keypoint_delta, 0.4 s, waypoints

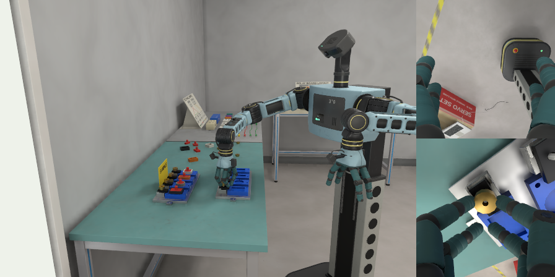R 67 559 1352, 0 100 0, 66 0 75, 20, tips 18 -18 130, 19 18 130, -19 10 128, -19 -11 128. L 434 422 955, 0 100 0, -37 0 93, 112, tips 19 66 131, 19 -66 131, -19 -66 131, -19 66 131. Base. Camera 621, -1 25 97, 100 3 0

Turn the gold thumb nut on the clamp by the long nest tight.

R489500494504500526497500475t500517493i500475488m500483492r500517492 L500500500500500500500500500 B500500500
